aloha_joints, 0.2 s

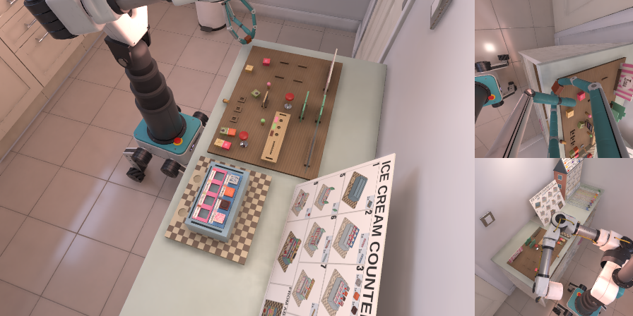R joints 110 -14 -100 106 -101 89 -27, 356 190 895, 45 -6 -89, 74 -53 41, 39, tips 0 42 167, 16 9 201, -15 9 200. Torso joints 299. Base. Camera 695 -618 1615, -22 43 -88, 92 39 -4
[1.916, -0.243, -1.752, 1.842, -1.763, 1.551, -0.467, 0.22, 0.000, 0.042, 0.167, 0.016, 0.009, 0.201, -0.015, 0.009, 0.200, 0.299, 0.000, 0.000, 0.000]

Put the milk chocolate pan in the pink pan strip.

[1.907, -0.187, -1.729, 1.899, -1.807, 1.530, -0.268, 0.14, 0.000, 0.042, 0.167, 0.010, 0.008, 0.199, -0.010, 0.008, 0.199, 0.299, 0.000, 0.000, 0.000]
